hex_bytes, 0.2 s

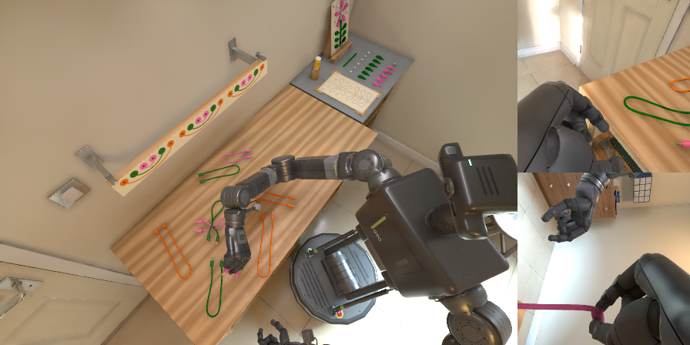R -111 827 113, -49 66 -57, 60 -21 -77, 2, tips 14 35 124, 16 59 126, 7 45 63, -10 43 56, -21 42 51. L 6 958 -53, -36 71 61, 86 0 51, 17, tips 15 -24 124, 15 -69 125, 6 -43 74, -10 -40 66, -22 -39 59. Base. Camera 1100, -2 88 48, 100 2 0

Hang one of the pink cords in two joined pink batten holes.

78D8297949117CA959FFF80080080080080080080080080080080080080080080087D8259F6800800800D1E800800800800800800800800800800800800800800800800800800
